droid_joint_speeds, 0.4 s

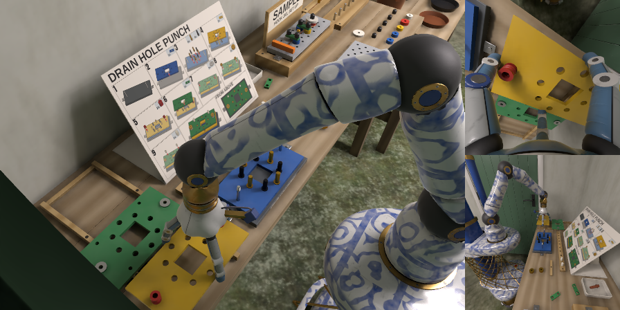R joints -35 24 1 103 -1 53 -54, 427 260 56, 0 -1 -100, 0 100 -1, 137, tips 0 -76 148, 67 38 148, -66 37 148. Torso joints 439. Base. Camera 166 562 768, 37 -56 -75, -82 -57 2

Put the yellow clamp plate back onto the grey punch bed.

[0.37, -0.27, -0.06, 0.18, 0.01, 0.10, -0.48, 0.14, 0.000, -0.005, -0.001, -0.003, 0.003, 0.000, 0.000, 0.002, 0.000, 0.000, 0.000, 0.000, 0.000]
